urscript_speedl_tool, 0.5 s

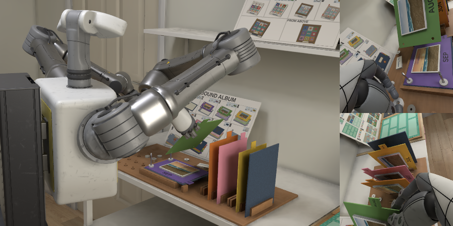R 92 448 1503, 31 52 80, 55 59 -59, 0, tips 18 45 134, 24 58 135, 5 56 135, -11 51 130. L -80 559 1772, 0 100 0, -100 0 7, 4, tips 17 -37 122, 18 -66 125, 7 -49 68, -11 -46 61. Base. Camera 697, 1 26 97, 100 -3 0

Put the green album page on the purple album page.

speedl(in_tool([-0.024, -0.035, 0.014, 0.52, -0.03, 0.47]), a=5) # right
rq_move(255) # right
set_thumb([0.000, 0.000, 0.000]) # right
set_index([0.000, 0.000, 0.000]) # right
set_middle([0.000, 0.000, 0.000]) # right
set_ring([0.000, 0.000, 0.000]) # right
speedl(in_tool([0.000, 0.000, 0.000, 0.00, 0.00, 0.00]), a=5) # left
rq_move(255) # left
set_thumb([-0.002, 0.002, 0.000]) # left
set_index([0.000, 0.001, -0.003]) # left
set_middle([0.000, 0.000, 0.000]) # left
set_ring([0.000, -0.002, -0.003]) # left
set_base([0.000, 0.000, 0.000])
